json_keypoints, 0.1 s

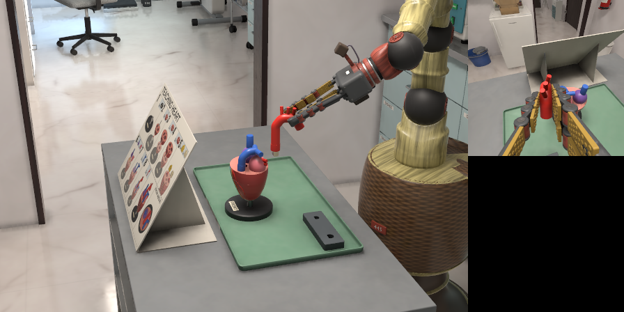R 685 120 294, 65 -52 -55, -62 -78 1, 20. Base. Camera 1688 1173 870, -56 -71 -42, -79 62 -1
{"arm": {"points": [607.0, 182.9, 360.1, 697.5, 135.6, 294.0, 672.7, 104.3, 294.4]}, "base": [0.0, 0.0, 0.000]}

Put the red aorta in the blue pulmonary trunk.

{"arm": {"points": [624.6, 135.3, 374.8, 712.3, 84.0, 309.0, 692.6, 59.5, 309.4]}, "base": [0.0, 0.1, 0.000]}
